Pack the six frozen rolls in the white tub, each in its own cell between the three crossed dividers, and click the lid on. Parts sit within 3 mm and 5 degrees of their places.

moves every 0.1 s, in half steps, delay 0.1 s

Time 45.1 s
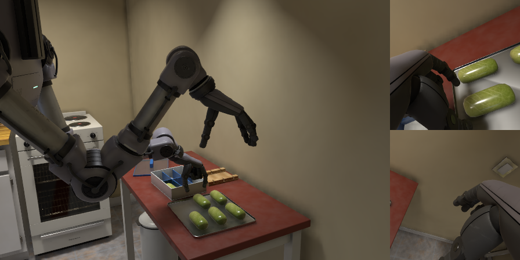C513 R518556443501600499598500520096t515488623i526605624m505606625r484606622l460602603e443567416 L497625532510599486419500441037t515490625i524418626m505457574r489460566l473462560e396583496

L503508497
hold
hold
L500510500t500499500i500502500
L500520500t500496500i499505500
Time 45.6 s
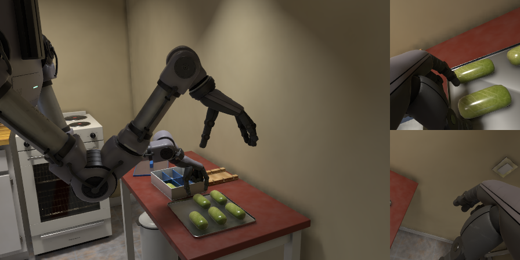C513 R518556443501600499598500520096t515488623i526605624m505606625r484606622l460602603e443566416 L498626532511598484419499441037t515490625i524418626m505457574r489460566l473462560e396583497

L500528500
L500530500499500499500t500496500i499505500
L500526500t500497500i499505500
L500518500t500497500i499505500
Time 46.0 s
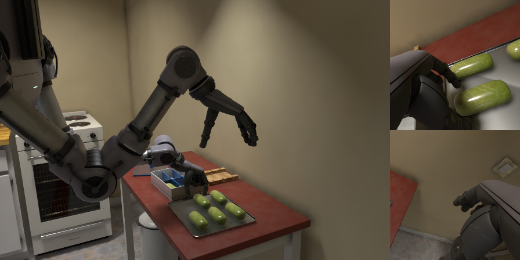C513 R518556443501600499598500520096t515488623i526605624m505606625r484606622l460602603e443566416 L498631531511598484419499441031t515486625i523423626m505457574r489460566l473462560e396583497

Lt500496500i500505500
Lt500496500i500505500
Lt500495500i500505500
Lt500495500i500505500
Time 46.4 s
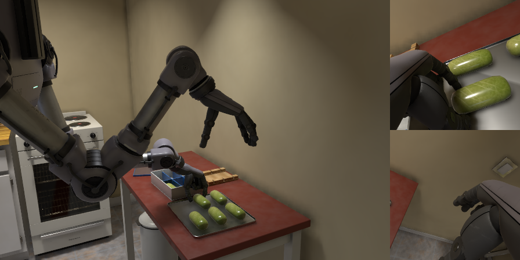C513 R518556443501600499598500520096t515488623i526605624m505606625r484606622l460602603e443566416 L498634531512598483419499441024t515482625i523429626m505457574r489460566l473462560e396583497

Lt500499500i500502500
Lt501490498i499510497m500500499r500500499l500500499
Lt502481496i499519494m500500497r500500497l500500497
Lt502475493i498524491
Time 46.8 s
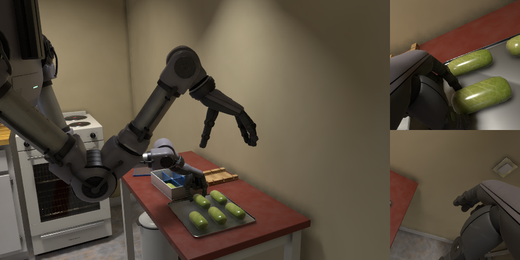C513 R518556443501600499598500520096t515488623i526605624m505606625r484606622l460602603e443566416 L498634531512598483419500441021t515481625i522431626m505457574r489460566l473462559e396583497

L500498500m500500497r500500497
L497480503503500503500t504475493i498524491m500500497r500500497l500500498
L495460509509500505500m500500497l500500498
L488442524516500510500i498525491m500500497r500500497l500500498
